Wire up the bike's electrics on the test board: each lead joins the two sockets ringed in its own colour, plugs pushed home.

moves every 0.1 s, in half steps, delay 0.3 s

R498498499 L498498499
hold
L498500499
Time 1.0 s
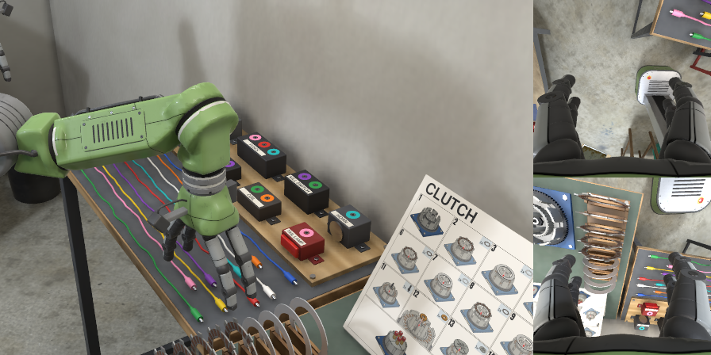C531 R483672471500600500432500573126t518426647i518574647m482574647r482426647e408622482 L339672655500600500569500427126t518574647i518426647m482426647r482574647e323635584

R498500499
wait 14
L497498501502502501500t500499500i500501500m500501500r500499500
R499498502500498500500t500506500i500494500m500494500r500506500 L491496503503508507500t500494500i500506500m500506500r500494500
R498498506497496501500t500512500i500489500m500489500r500511500 L482494510506516516500t500488500i500512500m500512500r500488500
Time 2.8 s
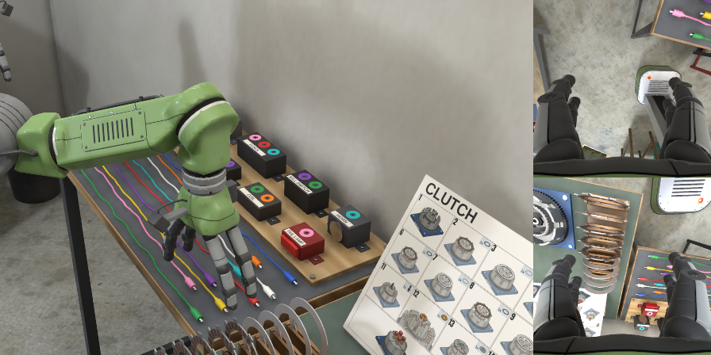C531 R483672471500600500432500573126t518426647i518574647m482574647r482426647e408622482 L339672655500600500569500427126t518574647i518426647m482426647r482574647e323635584

R500500512494494501500t500511500i500489500m500489500r500511500 L474486519509526530500t500489500i500512500m500512500r500488500
R499500516494492501500t500509499i500489499m500489499r500511499 L465478528511538543500t500491500i500511500m500511500r500489500
R499498523493488500500t500506500i500489500m500489500r500511500 L457462537511550557500t500494500i500511500m500511500r500489500
R500498526490486501500t500505500i500489500m500489500r500511500 L452446541513558568500t500495500i500511500m500511500r500489500
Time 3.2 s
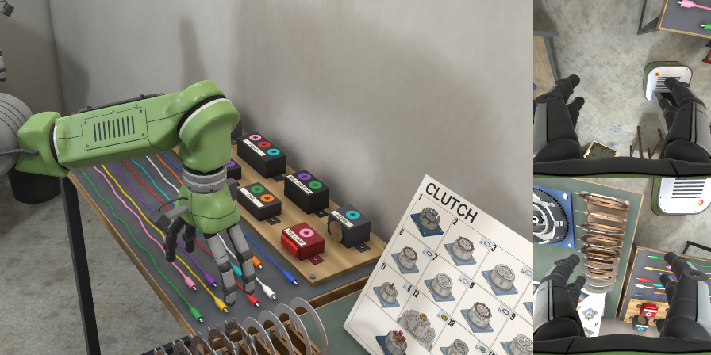C531 R483672472500600498430501571114t518435647i518565647m482565647r482435647e408622483 L336671657491600504561509422114t518565647i518435647m482435647r482565647e323635584

R499500528489484502500t500506500i500488500m500488500r500512500 L455426545511560579500t500495500i500511500m500511500r500489500
R498500529489484502500t500507500i500489498m500489498r500511498 L462410544509560586500t500493500i500511498m500511498r500489498
R496498528487484501500t500508500i500489494m500489494r500511494 L476392541504558590500t500492500i500511493m500511493r500489493
R496498528487484501500t500508500i500488487m500488487r500512487 L491378537499552594500t500491500i500512488m500512488r500488488
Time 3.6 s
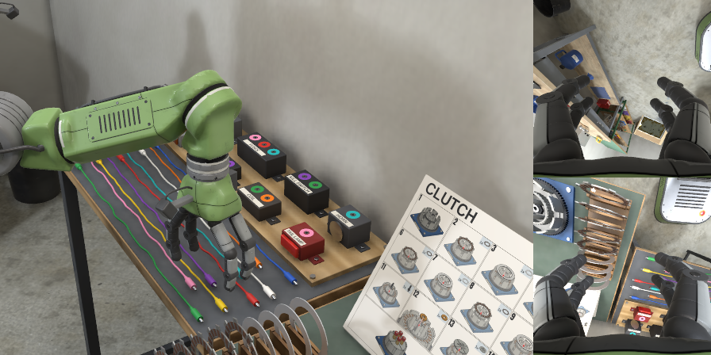C531 R483672477499600492424505564093t518443647i518552647m482552647r482448647e408623485 L326661666453585523517534407092t518557647i518448647m482448647r482552647e327632584

R494500527488486500500t500508498i500488486m500488486r500512486 L508368529497544598500t500491498i500512486m500512486r500488486e514490485
R494500527488486500500t500509494i500489490m500489490r500511490 L525362521494538601500t500491494i500511490m500511490r500489490
R493500526489484502500t500509491i500496495m500496495r500504495 L544362509493530603500t500491491i500505495m500505495r500495495
R490500527489484502500t500510488i500497499m500497499r500503499 L560362498492522604500t500491487i500503498m500503498r500497498
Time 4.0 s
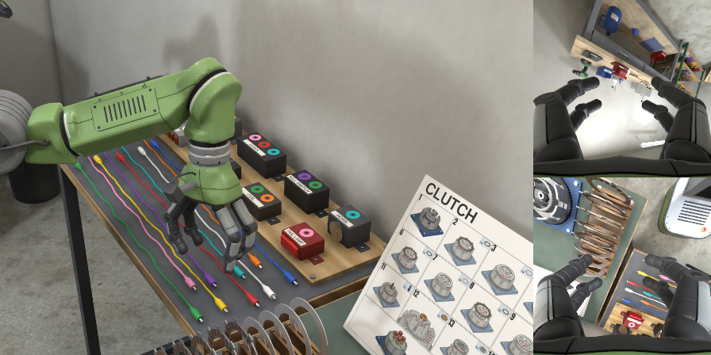C531 R483672484500598482416510554068t518453647i518536638m482536638r482464638e407624488 L321635676424541550456524413067t518547647i518464638m482464638r482536638e330631581

R491498525488484500500t500511489i500496499m500496499r500504499 L579366489491514606500t500489489i500503499m500503499r500497499
R491500525488484500500t500509493 L596372481493508607500t500491493i500503500m500503500r500497500
R489500524488486500500t500505500i500496499m500496499r500504499 L611386472494502608500t500495500i500504499m500504499r500496499
R488500523487486499500t500504502i500486495m500486495r500514495 L621398464499496609500t500496502i500514495m500514495r500486495
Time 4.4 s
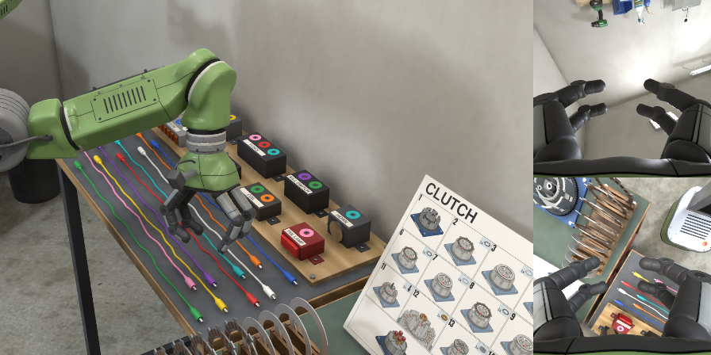C531 R481672489502596473411513543048t518466636i518529631m482529631r482471631e406624490 L333603678426485565439474425047t518534635i518471631m482471631r482529631e332630578

R487500520487484499500t500497499i500500501m500500501r500500501 L630416457502488608500t500504500i500501500m500501500r500499500e497496486
R487500520487484501500t500502497i500503501m500503501r500497501 L638434451504482608500t500499497i500497501m500497501r500503501e497494486
R485500519487486501500t500501498 L643456445508480605500t500499498e497498486
R484500518488486500500 L647472442513476606500e494498487
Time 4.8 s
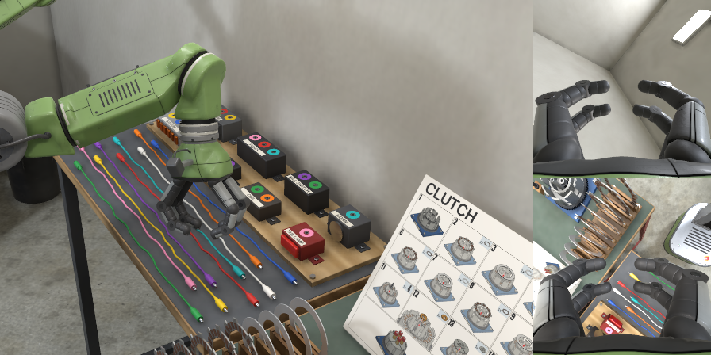C531 R479672495506593464406518530031t518473633i518520628m482520628r482480628e404626492 L359578671457439567479435427031t518527633i518480628m482480628r482520628e333630575

R485500516487486499500 L644494443517472603500
R483500515487486499500 L641514443520470601500
R483500515487484499500 L636534445526468600500
R481500514487484499500 L627548446532468599500
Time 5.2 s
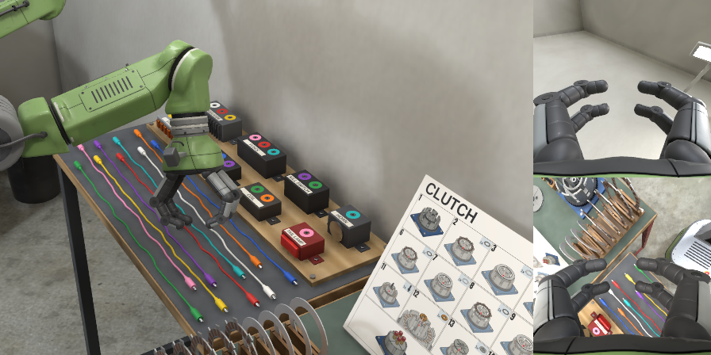C531 R477672499510589456404520518036t518474631i518526630m482526630r482474630e401627494 L392569660503419559542448426036t518527631i518474630m482474630r482526630e333629572

R480500513488486500500 L615566450534468598500
R481500511488486500500 L606582454537468598500
R479500510487486499500 L592594457541470595500
R479500510487486499500 L578604460544474595500e493490488
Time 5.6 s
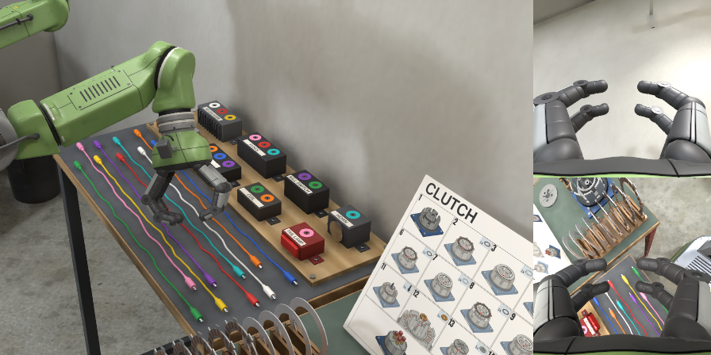C531 R473672502517584448403523504036t518474631i518526630m482526630r482474630e398629494 L423578648548428550578509438036t518526631i518474630m482474630r482526630e332629570

R477500509487486499500 L562612466546476594500e490486489
R477500506487486499500 L548620469546478594500e493484488
R477500506487486499500 L532624473549482594500
R477500506488484500500 L518624476550486592500
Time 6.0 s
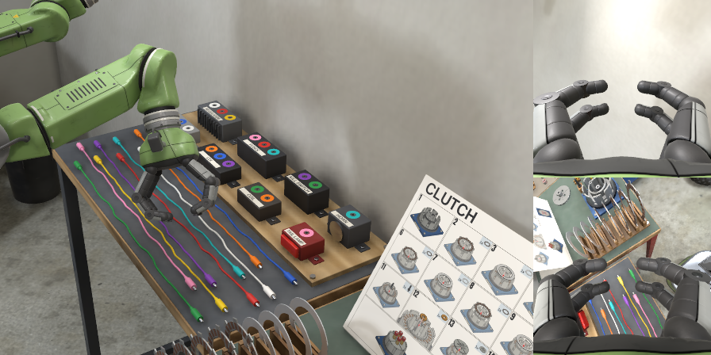C531 R469672504524578443403523491036t518474631i518526630m482526630r482474630e394630493 L444600639578459547558576469036t518526631i518474630m482474630r482526630e331628567

R479500503488486500500 L503610481544492583500e499452494
R482500503491490499500 L492594483536496573500e499472494
R482500503491490499500e495502497 L484594480534500572500e497500493
R479500503488486500500e486506489 L470602483538504582500
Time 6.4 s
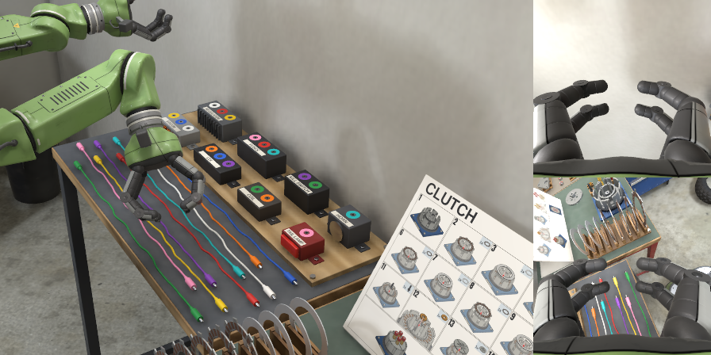C531 R465672506532572438405522478036t518474631i518526630m482526630r482474630e390631491 L450628635586500551495600508036t518526631i518474630m482474630r482526630e329623565

R477498502487484499500 L455610481541510591500
R476498501489486498500 L439608480541516595500
R474498500488486500500 L428602479537520598500
R475498498487484499500 L418590480533524597500
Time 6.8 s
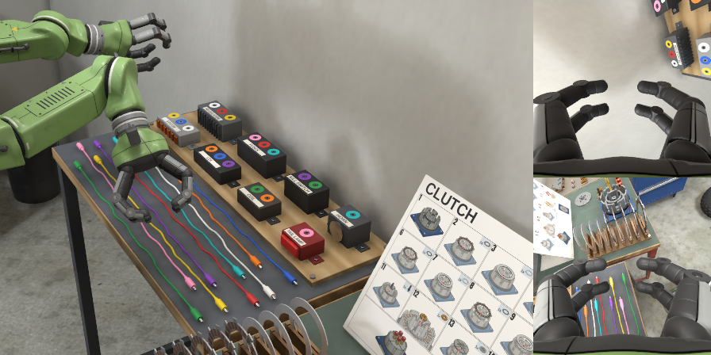C531 R461672507538567436408521467036t518474631i518526630m482526630r482474630e387633489 L445651631576534555442574535036t518526631i518474630m482474630r482526630e329620564

R476498496487484499500 L408582481527528598500
R476498496488486500500 L400570481520534598500
R477498495487486501500 L396556481515538598500
R478496493487484501500 L393542481511540597500
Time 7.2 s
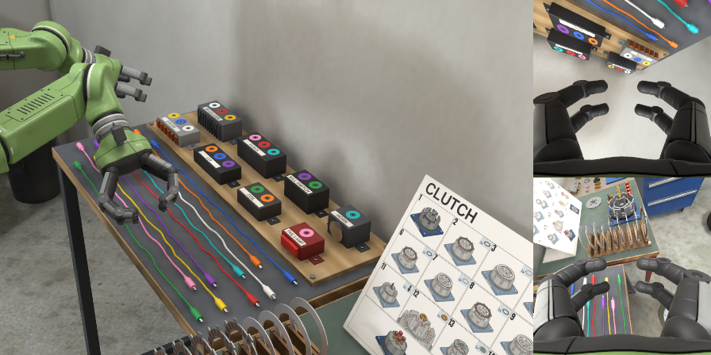C531 R456671507547560435413518454036t518474631i518526630m482526630r482474630e383633484 L428674627548566558420506560036t518526631i518474630m482474630r482526630e327619562

R478498493488486500500 L392528483507540597500
R478498490490488501500 L391514485501542598500
R480496490489488502500 L392498490497544598500
R485496490489488502500 L396482495492544597500
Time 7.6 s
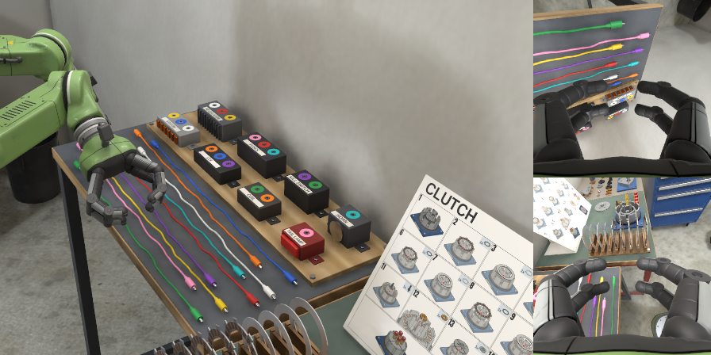C531 R452671506554554436419513443036t518474631i518526630m482526630r482474630e381633479 L404686623510581558459450576036t518526631i518474630m482474630r482526630e327619562

R488496490489492502500 L403468499489542598500
R490496489491494503500 L412456503487538594500
R492496490492494505500 L423450505487534587500
R493498493493496503500 L437452505488526573500
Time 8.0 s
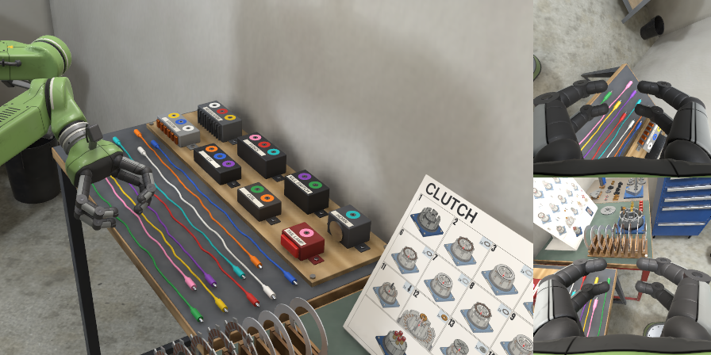C531 R448670504559550437424507435036t518474631i518526630m482526630r482474630e379632474 L380684621471576559527448581036t518526631i518474630m482474630r482526630e327618561

R494498494494498501500 L451456506490520560500
L468466505493514543500
R498498499499500502500 L479478503497508527500
R498498499 L490490501499502513500
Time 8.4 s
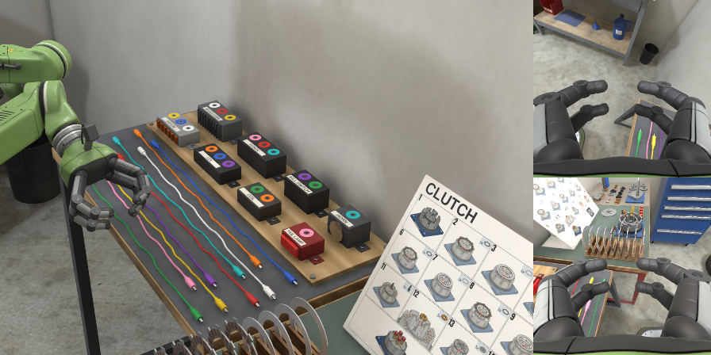C531 R447669502560547436427501432036t518474631i518526630m482526630r482474630e378632472 L364673622445555563568486572036t518526631i518474630m482474630r482526630e327618561

Le489550498
Le488550497
Le486550496
hold
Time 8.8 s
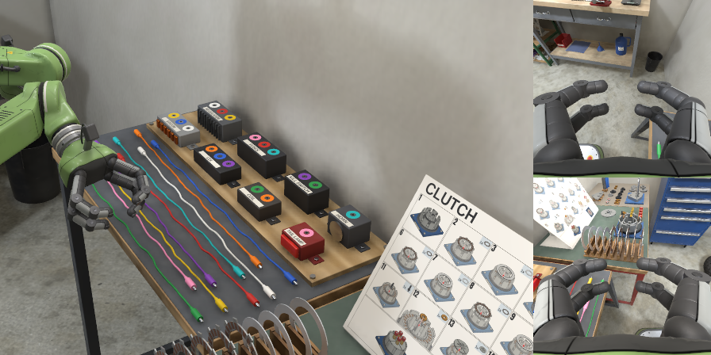C531 R446669502560547436427500432036t518474631i518526630m482526630r482474630e378632472 L360669623439547564573501568036t518526631i518474630m482474630r482526630e327619561

hold
R497498498 L497498501
Le483550496
Le483550496
Le484550495
Le484550495
